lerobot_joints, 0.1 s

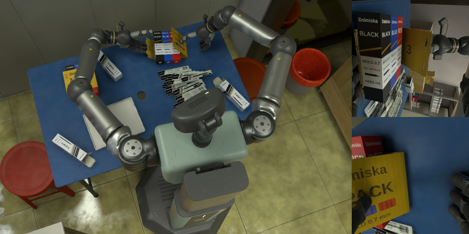R joints 97 38 -109 79 -53 26 -125, 642 -156 47, 6 48 -88, -11 -87 -48, 101, tips 0 -60 145, 23 58 147, 0 59 147, -23 58 147. L joints 83 32 -112 55 7 70 -104, 670 67 110, -12 -96 -26, -3 -26 97, 126, tips 0 76 145, 23 -74 147, 0 -74 146, -23 -74 147. Torso joints 596. Base. Camera -277 237 1734, 31 -12 -94, -23 -97 5
{"right_j1.pos": 97.0, "right_j2.pos": 38.4, "right_j3.pos": -109.2, "right_j4.pos": 79.2, "right_j5.pos": -52.6, "right_j6.pos": 26.1, "right_j7.pos": -124.7, "right_grip.pos": 80, "right_thumb_x.pos": 0.0, "right_thumb_y.pos": -60.4, "right_thumb_z.pos": 144.5, "right_index_x.pos": 23.0, "right_index_y.pos": 58.4, "right_index_z.pos": 146.8, "right_middle_x.pos": 0.0, "right_middle_y.pos": 58.7, "right_middle_z.pos": 147.0, "right_ring_x.pos": -23.0, "right_ring_y.pos": 58.3, "right_ring_z.pos": 147.2, "left_j1.pos": 82.8, "left_j2.pos": 31.6, "left_j3.pos": -112.3, "left_j4.pos": 55.5, "left_j5.pos": 7.0, "left_j6.pos": 69.6, "left_j7.pos": -104.5, "left_grip.pos": 100, "left_thumb_x.pos": 0.0, "left_thumb_y.pos": 75.7, "left_thumb_z.pos": 144.9, "left_index_x.pos": 23.0, "left_index_y.pos": -73.8, "left_index_z.pos": 146.7, "left_middle_x.pos": 0.0, "left_middle_y.pos": -73.8, "left_middle_z.pos": 146.3, "left_ring_x.pos": -23.0, "left_ring_y.pos": -74.1, "left_ring_z.pos": 147.2, "t1.pos": 595.7, "forward.pos": 0.0, "left.pos": 0.0, "turn_left.pos": 0.0}

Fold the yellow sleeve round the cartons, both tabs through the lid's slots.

{"right_j1.pos": 96.2, "right_j2.pos": 36.1, "right_j3.pos": -108.4, "right_j4.pos": 78.7, "right_j5.pos": -52.1, "right_j6.pos": 24.9, "right_j7.pos": -122.9, "right_grip.pos": 82, "right_thumb_x.pos": 0.0, "right_thumb_y.pos": -61.6, "right_thumb_z.pos": 144.5, "right_index_x.pos": 23.0, "right_index_y.pos": 58.3, "right_index_z.pos": 146.7, "right_middle_x.pos": 0.0, "right_middle_y.pos": 58.7, "right_middle_z.pos": 146.9, "right_ring_x.pos": -23.0, "right_ring_y.pos": 58.4, "right_ring_z.pos": 147.1, "left_j1.pos": 82.7, "left_j2.pos": 31.6, "left_j3.pos": -112.3, "left_j4.pos": 55.6, "left_j5.pos": 7.0, "left_j6.pos": 69.4, "left_j7.pos": -104.5, "left_grip.pos": 100, "left_thumb_x.pos": 0.0, "left_thumb_y.pos": 75.8, "left_thumb_z.pos": 144.9, "left_index_x.pos": 23.0, "left_index_y.pos": -72.0, "left_index_z.pos": 147.2, "left_middle_x.pos": 0.0, "left_middle_y.pos": -74.6, "left_middle_z.pos": 146.7, "left_ring_x.pos": -23.0, "left_ring_y.pos": -71.9, "left_ring_z.pos": 147.2, "t1.pos": 595.7, "forward.pos": -0.1, "left.pos": -0.1, "turn_left.pos": 0.0}
